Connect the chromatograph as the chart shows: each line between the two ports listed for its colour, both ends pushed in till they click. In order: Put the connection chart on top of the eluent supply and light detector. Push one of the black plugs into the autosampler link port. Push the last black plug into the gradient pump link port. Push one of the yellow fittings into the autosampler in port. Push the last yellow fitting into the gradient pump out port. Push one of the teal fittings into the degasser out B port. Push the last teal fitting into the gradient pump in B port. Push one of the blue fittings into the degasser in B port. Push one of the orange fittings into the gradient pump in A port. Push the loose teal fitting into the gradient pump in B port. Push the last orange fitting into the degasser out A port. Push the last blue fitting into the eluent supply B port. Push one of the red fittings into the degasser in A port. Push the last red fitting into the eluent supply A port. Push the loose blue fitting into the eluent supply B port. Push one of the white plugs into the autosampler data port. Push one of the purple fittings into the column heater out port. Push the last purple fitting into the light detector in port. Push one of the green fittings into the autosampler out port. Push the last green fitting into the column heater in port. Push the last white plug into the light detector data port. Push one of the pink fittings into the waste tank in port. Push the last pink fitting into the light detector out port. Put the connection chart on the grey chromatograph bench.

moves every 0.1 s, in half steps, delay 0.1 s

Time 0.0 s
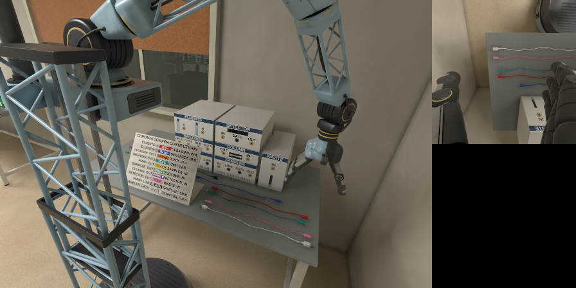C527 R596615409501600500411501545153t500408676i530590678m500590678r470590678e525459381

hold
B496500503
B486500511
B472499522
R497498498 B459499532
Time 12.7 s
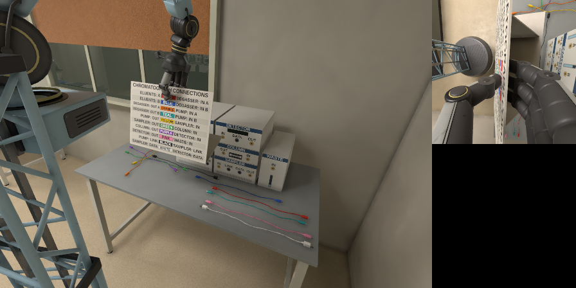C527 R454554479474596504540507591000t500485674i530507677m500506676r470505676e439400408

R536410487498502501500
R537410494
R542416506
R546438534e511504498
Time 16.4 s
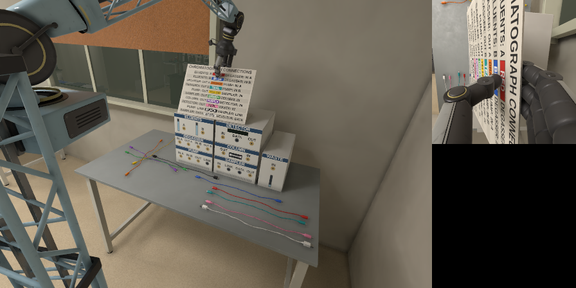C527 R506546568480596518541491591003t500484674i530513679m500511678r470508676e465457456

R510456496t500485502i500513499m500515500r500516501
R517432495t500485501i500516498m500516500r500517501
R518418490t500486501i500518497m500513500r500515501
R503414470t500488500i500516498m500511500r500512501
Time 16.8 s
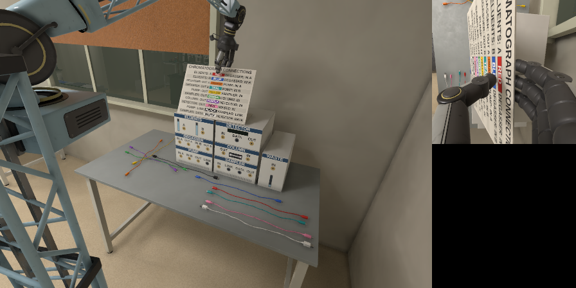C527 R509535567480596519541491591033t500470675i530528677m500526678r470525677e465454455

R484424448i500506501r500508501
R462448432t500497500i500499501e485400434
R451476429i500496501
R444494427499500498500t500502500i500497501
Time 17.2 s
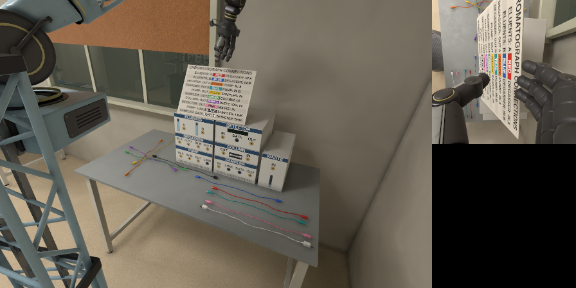C527 R504522556480596519541491591050t500461676i530537677m500534678r470534678e461435442

R437498419496500495500
R427498410492500494500
R423502406488502489500
R421510407487502485500
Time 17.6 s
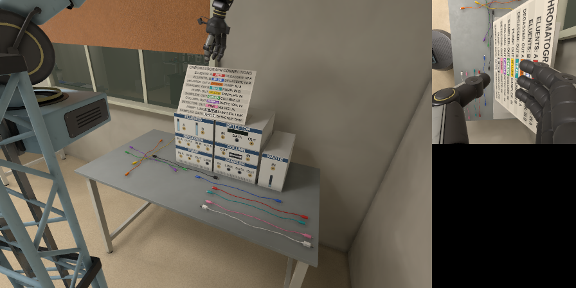C527 R491522539484597516542492591049t500463676i530535678m500535678r470534678e450415429

R420514408486500483500
R420514408483500483500
R424514410483500483500
R430514417484500485500
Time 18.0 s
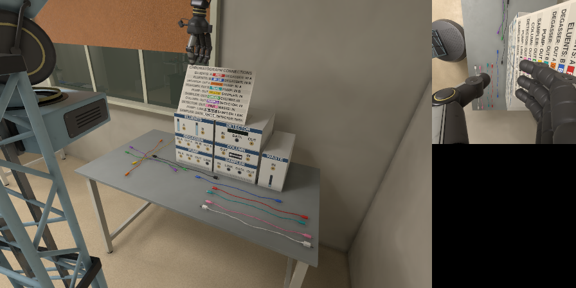C527 R474525519496600507542495591049t500463676i530535678m500535678r470534678e433402419

R439512431485500486500
R451510444488500489500
R463508458492500491500
R476506470493500492500
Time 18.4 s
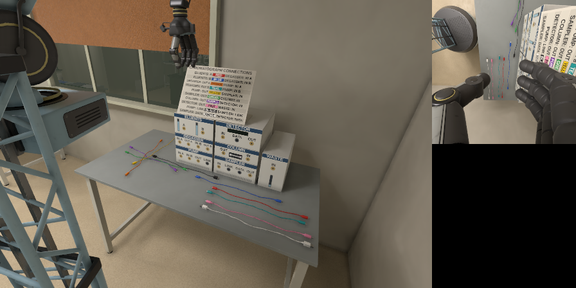C527 R462528504506600499542498591049t500463676i530535678m500535678r470534678e423397413

R487502485
hold
hold
hold
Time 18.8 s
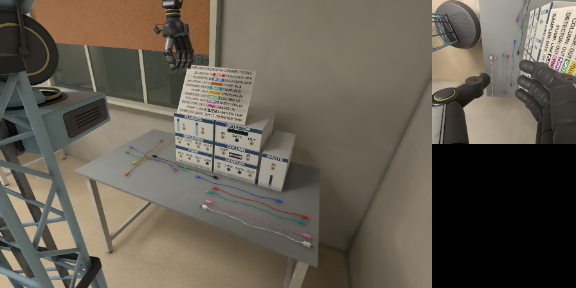C527 R460528502508600497542499591049t500463676i530535678m500535678r470534678e421396413

hold
R500504500e507506499
R500514500e506516498
R502526499e502526499
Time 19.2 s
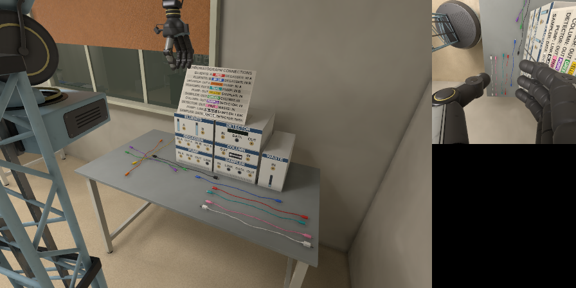C527 R460529502508600497542499591049t500463676i530535678m500535678r470534678e422398413

R500534500e500534500
R497540500e501540502
R500548500e501544504
R500552500e502546506
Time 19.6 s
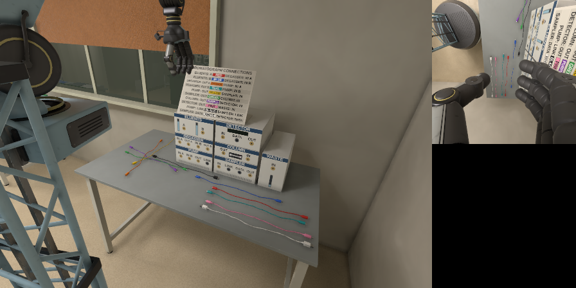C527 R460537502508600497542499591049t500463676i530535678m500535678r470534678e422406413

R500548500e503544503
R500544500e501542502
R500538500e500540500
R500540500e500540500
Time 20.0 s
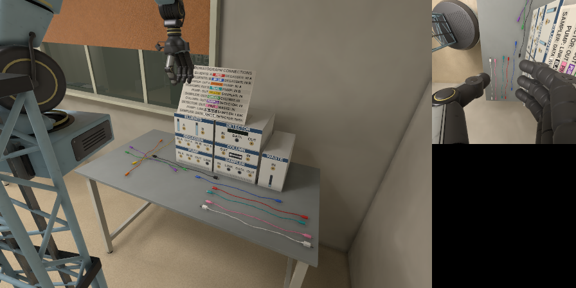C527 R460547502508600497542499591049t500463676i530535678m500535678r470534678e423415414

R500538500e500540500
R499538498e500540500
R500538500e499540498
R500542500e500542500
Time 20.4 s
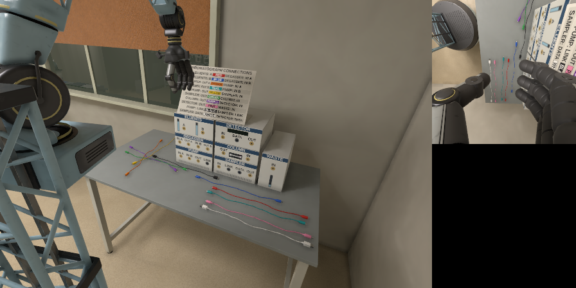C527 R460556502508600497542499591049t500463676i530535678m500535678r470534678e422423413

R500542500e500542500
R500540500e500542500
R500540500e500542500
R500542500e500542500
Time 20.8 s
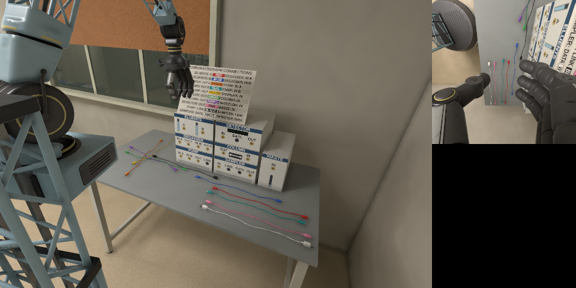C527 R460564502508600497542499591049t500463676i530535678m500535678r470534678e422432413

R500542500e500542500
R500540500e500542500
R500540500e500542500
R500540500e500542500
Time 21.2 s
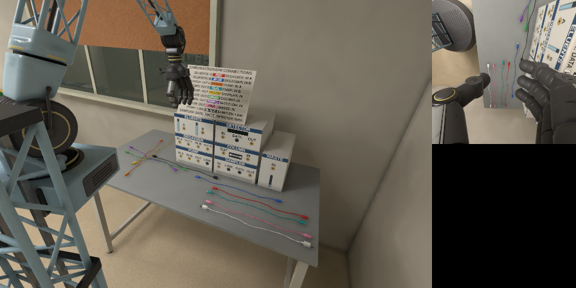C527 R460573502508600497542499591049t500463676i530535678m500535678r470534678e422441413

R500542500e500542500
R500540500e500542500
R499540498e500542500
R499540498e500542500
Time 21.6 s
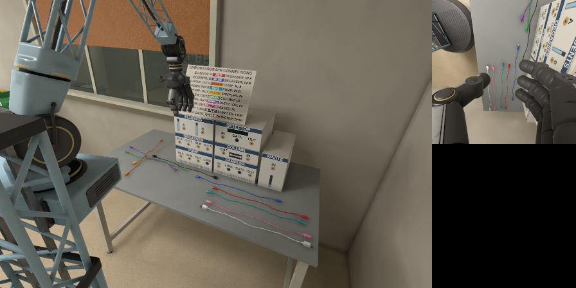C527 R460582502508600497542499591049t500463676i530535678m500535678r470534678e422450413

R502540499e500542500
R502534499e497540497
R500524500e497534497
R498514501e499520498
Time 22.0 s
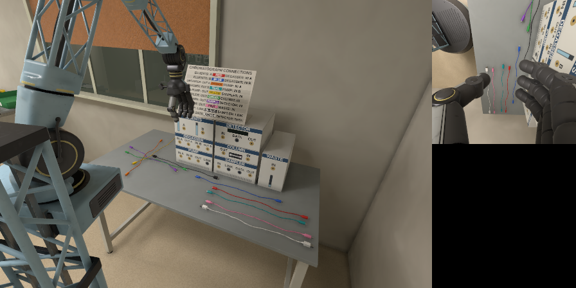C527 R460590501508600497542499591049t500463676i530535678m500535678r470534678e422458413

Re500508500
hold
hold
hold
R500504500
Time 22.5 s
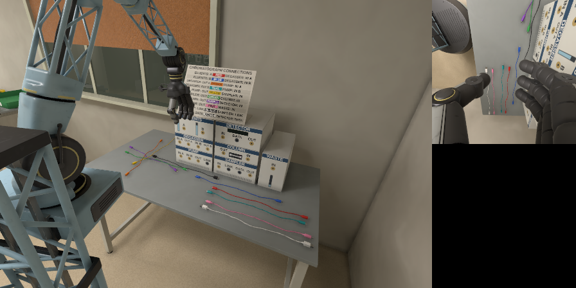C527 R460591502508600497542499591049t500463676i530535678m500535678r470534678e422459413

R502512499e501510502
R502522499e500522500
R499530498e500532500
R498538501e500538500
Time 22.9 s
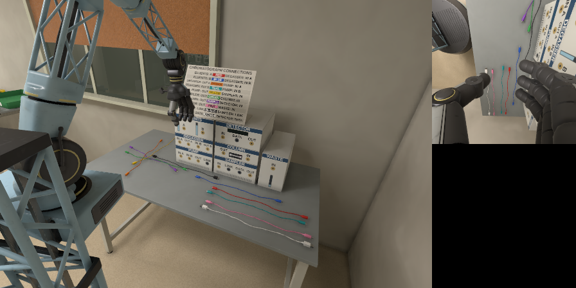C527 R460595502508600497542499591049t500463676i530535678m500535678r470534678e422463413

R500546500e501544504
R500554500e502546506
R500548500e501544504
R500542500e501542502
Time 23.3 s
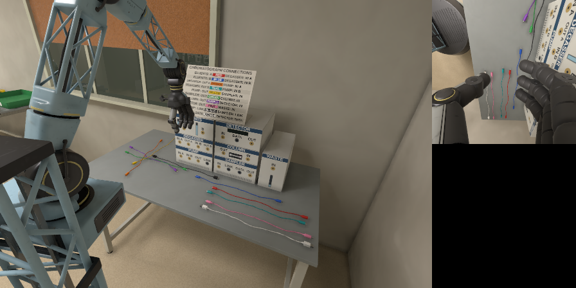C527 R460606502508600497542500591049t500463676i530535678m500535678r470534678e422472414

R500540500e500542500
R500544500e500542500
R500542500e500542500
R500542500e500542500
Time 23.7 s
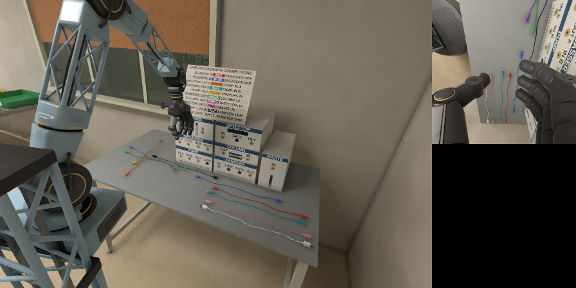C527 R460614502508600497542499591049t500463676i530535678m500535678r470534678e422481414

R500540500e499542498
R500542500e500544500
R500544500e500544500
R499542498e500544500
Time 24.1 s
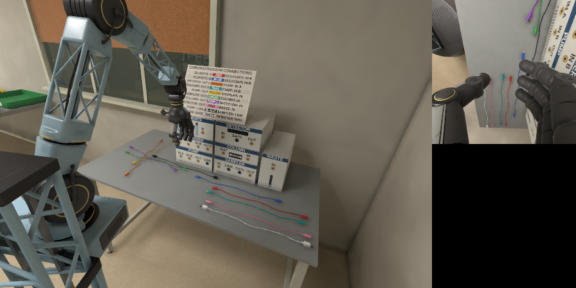C527 R460623502508600497542499591049t500463676i530535678m500535678r470534678e422490414

R499542498e500544500
R500544500e501544502
R500546500e501544502
R500544500e501544502
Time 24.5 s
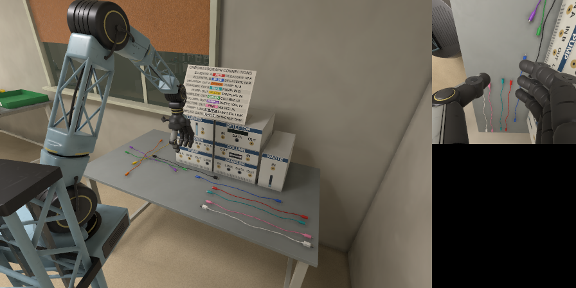C527 R460633502508600497542499591049t500463676i530535678m500535678r470534678e423499414

R500540500e500542500
R500540500e500542500
R500542500e498542501
R502540499e500542500
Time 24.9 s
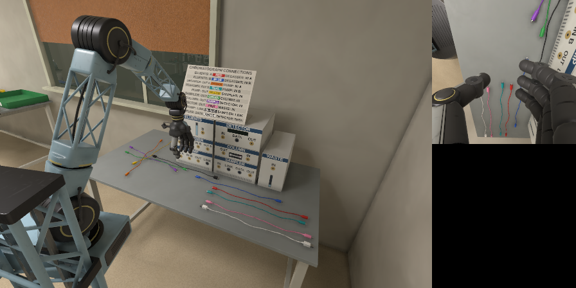C527 R460642502508600497542499591049t500463676i530535678m500535678r470534678e422508414

R500540500e500542500
R500542500e500542500
R500540500e500542500
R500532500e497540497
